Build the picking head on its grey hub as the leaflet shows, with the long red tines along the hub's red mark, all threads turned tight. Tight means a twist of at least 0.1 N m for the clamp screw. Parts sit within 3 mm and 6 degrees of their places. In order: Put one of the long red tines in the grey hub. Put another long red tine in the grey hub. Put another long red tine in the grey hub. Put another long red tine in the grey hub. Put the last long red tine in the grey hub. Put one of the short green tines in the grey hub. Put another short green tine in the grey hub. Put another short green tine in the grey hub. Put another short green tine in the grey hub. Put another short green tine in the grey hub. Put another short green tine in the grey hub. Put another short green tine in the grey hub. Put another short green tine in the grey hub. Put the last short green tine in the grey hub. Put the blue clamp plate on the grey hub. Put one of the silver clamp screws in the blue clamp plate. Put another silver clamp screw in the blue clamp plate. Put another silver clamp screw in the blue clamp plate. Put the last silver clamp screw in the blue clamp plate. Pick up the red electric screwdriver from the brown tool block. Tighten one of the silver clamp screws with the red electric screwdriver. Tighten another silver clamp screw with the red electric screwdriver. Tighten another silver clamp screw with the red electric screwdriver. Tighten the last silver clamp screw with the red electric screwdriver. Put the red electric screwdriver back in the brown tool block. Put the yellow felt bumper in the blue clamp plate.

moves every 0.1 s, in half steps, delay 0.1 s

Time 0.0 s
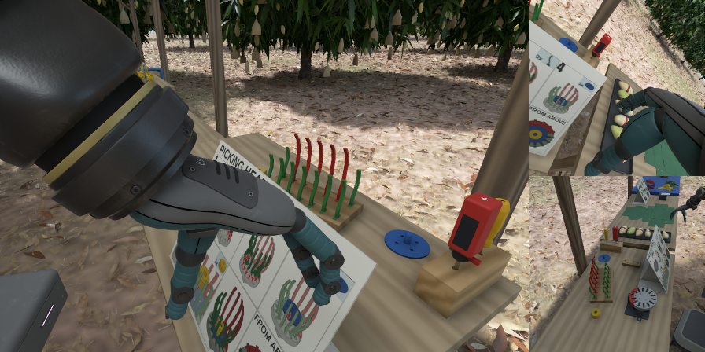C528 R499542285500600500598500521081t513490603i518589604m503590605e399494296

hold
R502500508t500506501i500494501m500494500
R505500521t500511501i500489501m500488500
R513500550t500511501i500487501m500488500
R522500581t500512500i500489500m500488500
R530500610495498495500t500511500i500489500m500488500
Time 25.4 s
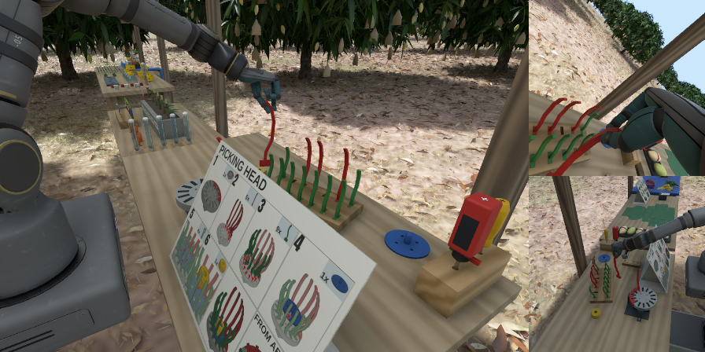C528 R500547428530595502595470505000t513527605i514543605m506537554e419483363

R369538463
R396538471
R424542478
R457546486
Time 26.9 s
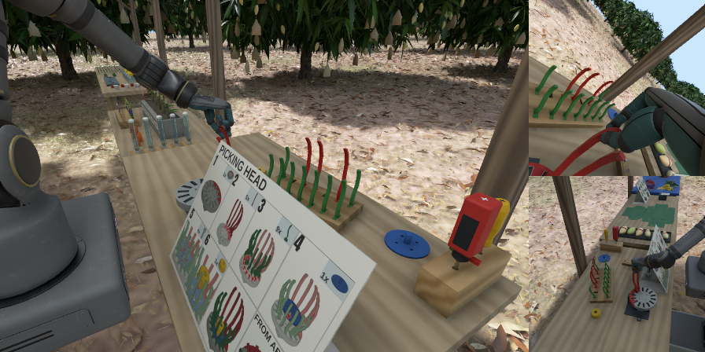C528 R478560422530595501595470505000t513527605i514543605m506537553e412480358

R506500500500506500500t503511497i501496498
R506502500
R504504499
R504508499
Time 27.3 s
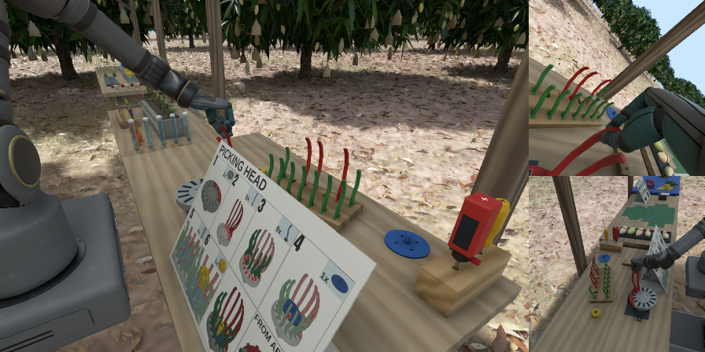C528 R479560423530595500595470502000t514527605i515543605m506537553e412481359

R501510498
R501514498
R499518496
R499524496502500500500
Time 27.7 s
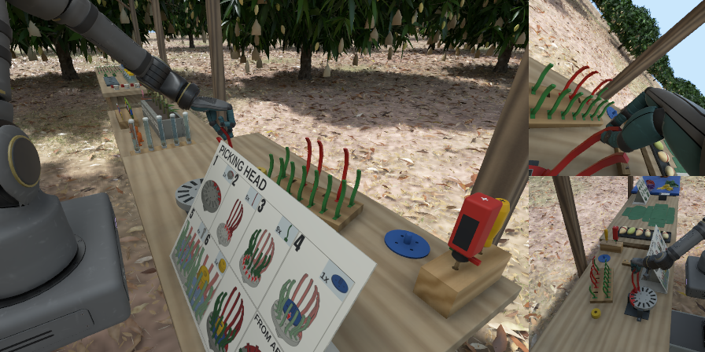C528 R479561422530595500595470502000t514528605i515543606m506537553e411481360

R500524498
R501516498
hold
Rt499510497i500494498
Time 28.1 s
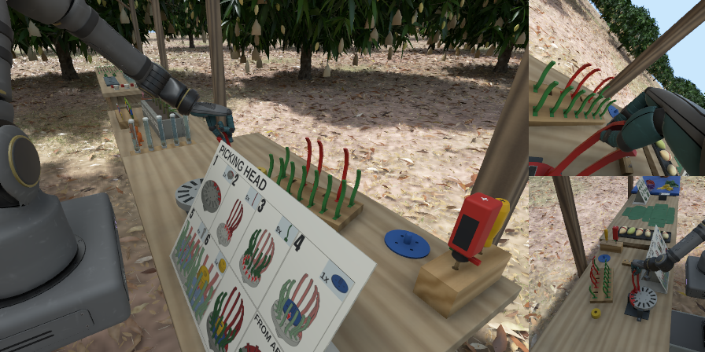C528 R478564422530595501595470501000t515528605i515544606m506537553e411482361

hold
hold
R502498500
R502494500
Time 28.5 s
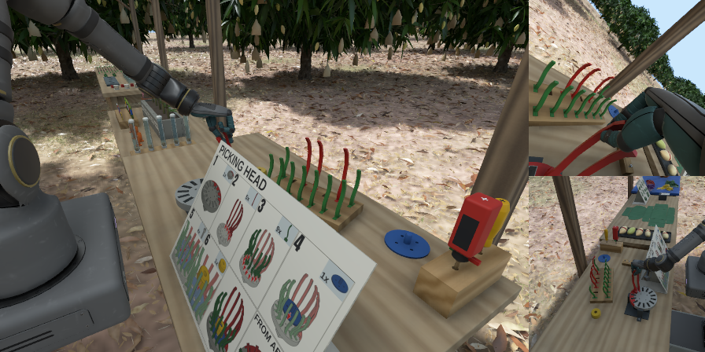C528 R478564422530595501595470501000t515528605i514544606m506537553e411482361

R502490500
R501488498
R501490498
hold
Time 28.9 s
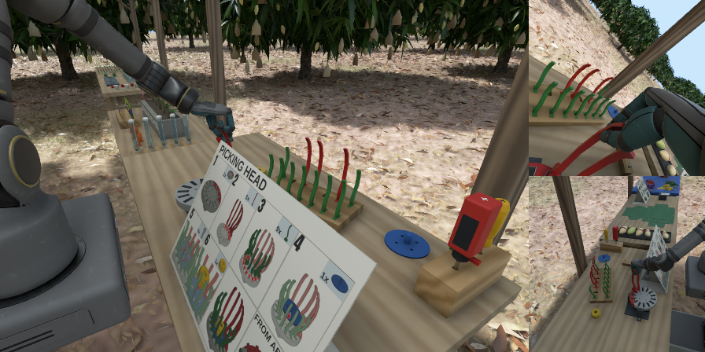C528 R478563422530595501595470501000t514528605i514544606m506537553e411481360

hold
R502498500
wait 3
R503500497501498504500
R505500497502494508500
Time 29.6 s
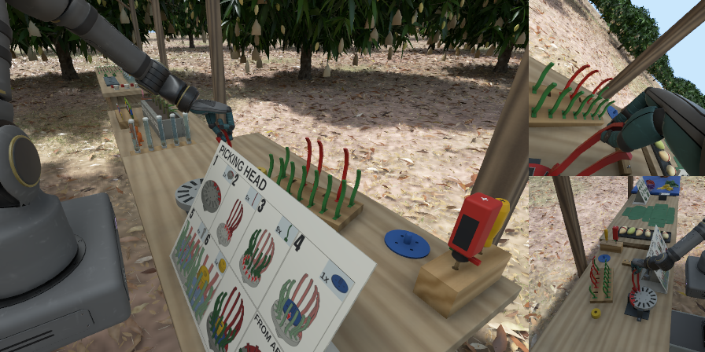C528 R478562422530595501595470502000t514528605i514544606m506537553e411481360

R507498494503490512500
R507498494505488513500
Rt499510497
hold
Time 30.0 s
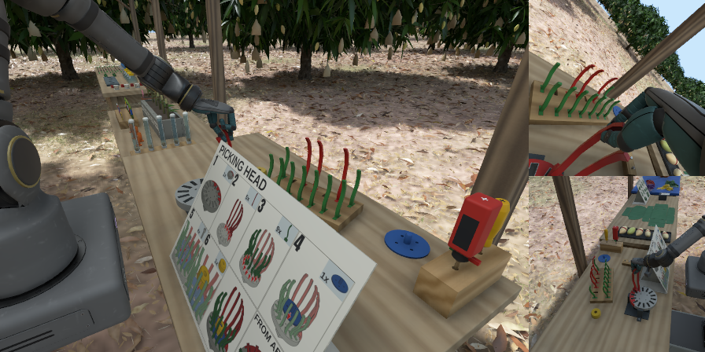C528 R479562422523597505597476507000t514528605i514544606m506537553e413479357

hold
hold
hold
R502500500500504500500
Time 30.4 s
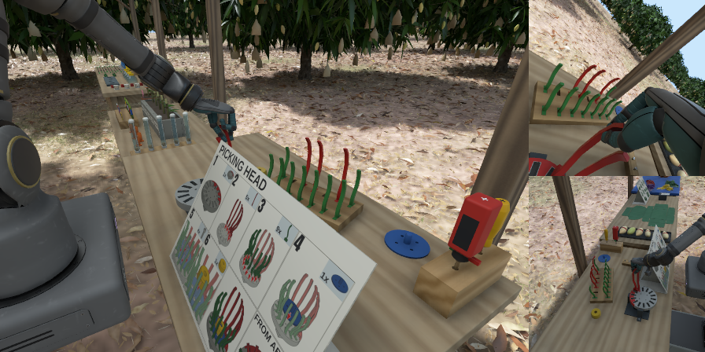C528 R479562422523597505597477507000t513528605i514544606m506537553e413479356

R502502501498508500500
R500504502498510500500
R501504504500510502500
R500504502500508500500
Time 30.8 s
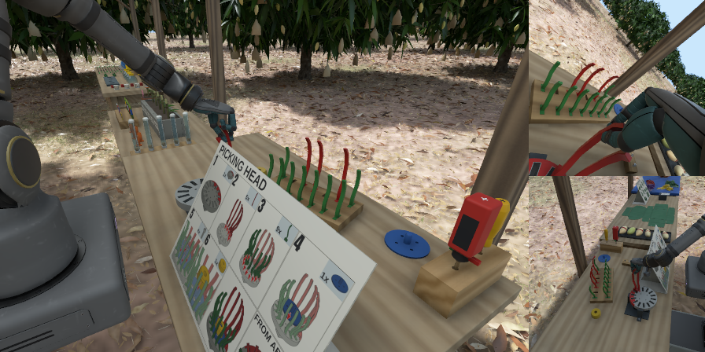C528 R479563422523597503597477502000t513528605i514544606m506537553e413480358

R502504500
R502506500
R501510498
R501514498502500501500
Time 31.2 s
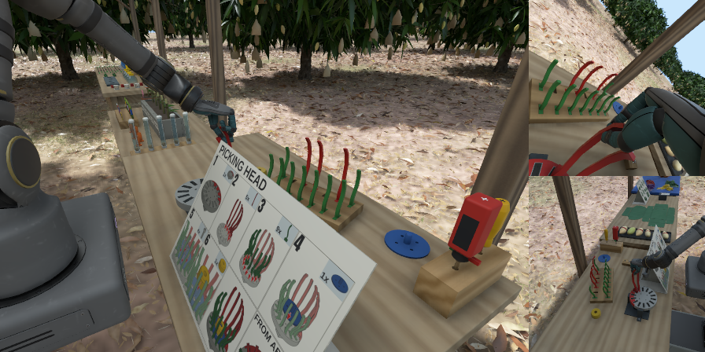C528 R479564422523597503597477500000t513528605i514544606m506537553e413481360

R503518495
R502522493504500501500
R504526493502500501500
hold
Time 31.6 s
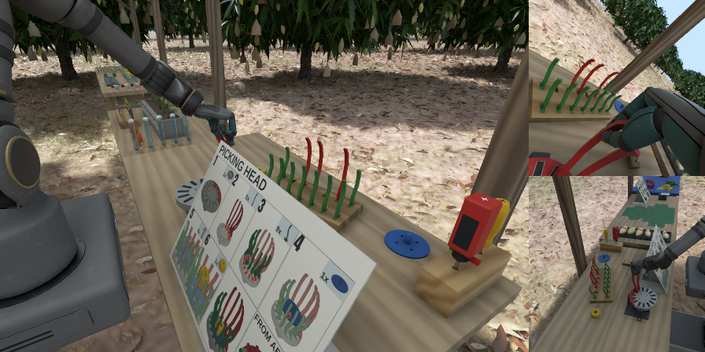C528 R479566422523597505597477500000t513529604i514544606m506537553e413481361

hold
hold
hold
R502500500
R502494500
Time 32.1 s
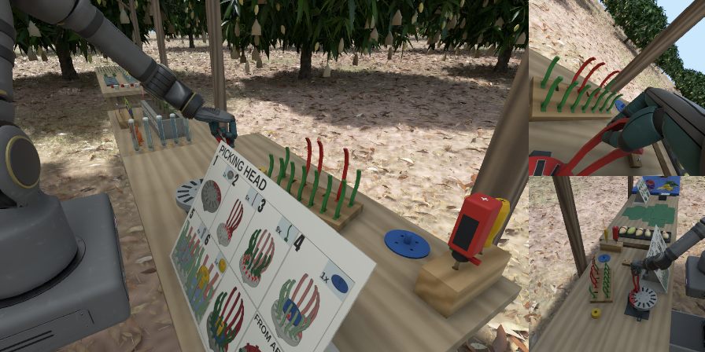C528 R479567421522597505597477500000t512529604i514544606m506537553e413481361

R502490500
R501486498
hold
hold
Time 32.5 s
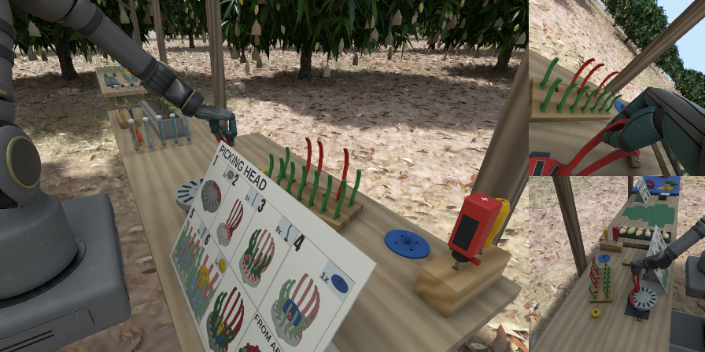C528 R479565421522597505597478500000t512529604i514544606m506537553e413481359

R502498500
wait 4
R502500501
R503502503
R503504505
R501504506
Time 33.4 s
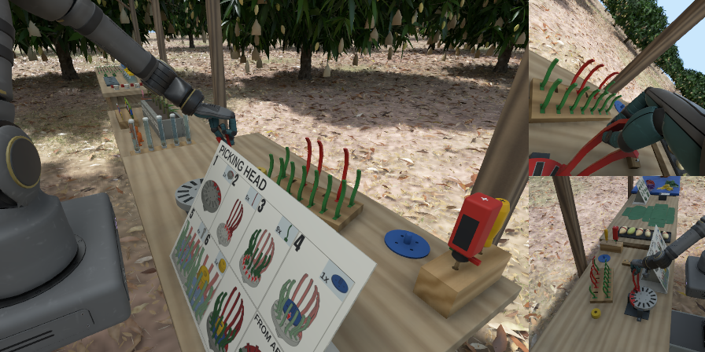C528 R479565422522597505597478500000t512529604i514544606m506537553e413481360

R501504504
R502504501
R502508500
R502510500
